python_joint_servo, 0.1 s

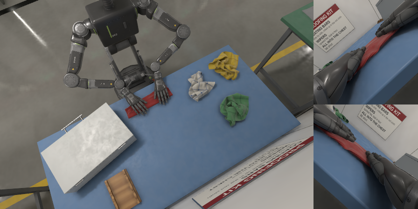R joints 62 42 -94 105 -5 -49 88, 532 -105 805, 39 12 -91, 88 24 41, 29, tips 56 104 74, 26 144 97, 4 153 102, -18 145 97, -40 122 86. L joints 71 34 -105 103 -5 -56 99, 530 60 803, 39 -12 -91, -89 21 -41, 29, tips 56 -104 74, 27 -144 97, 5 -153 102, -17 -144 97, -40 -123 85. Torso joints 286. Base. Camera 1054 -152 2019, -36 12 -92, 46 88 -6
right.servo_j([1.090, 0.736, -1.640, 1.837, -0.084, -0.860, 1.544])
right.gripper.move(0.029)
right.move_thumb(0.056, 0.104, 0.074)
right.move_index(0.026, 0.144, 0.097)
right.move_middle(0.004, 0.153, 0.102)
right.move_ring(-0.018, 0.145, 0.097)
right.move_little(-0.040, 0.122, 0.086)
left.servo_j([1.231, 0.590, -1.833, 1.805, -0.079, -0.982, 1.722])
left.gripper.move(0.029)
left.move_thumb(0.056, -0.104, 0.074)
left.move_index(0.027, -0.144, 0.097)
left.move_middle(0.005, -0.153, 0.102)
left.move_ring(-0.017, -0.144, 0.097)
left.move_little(-0.040, -0.123, 0.085)
torso.move(0.286)
base.move(0.000, 0.000, 0.000)

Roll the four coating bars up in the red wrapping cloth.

right.servo_j([1.100, 0.716, -1.633, 1.785, -0.064, -0.828, 1.532])
right.move_thumb(0.055, 0.104, 0.075)
right.move_index(0.027, 0.143, 0.097)
right.move_little(-0.040, 0.123, 0.085)
left.servo_j([1.237, 0.573, -1.823, 1.753, -0.059, -0.946, 1.708])
left.move_thumb(0.055, -0.104, 0.075)
left.move_index(0.027, -0.145, 0.094)
left.move_little(-0.040, -0.123, 0.086)
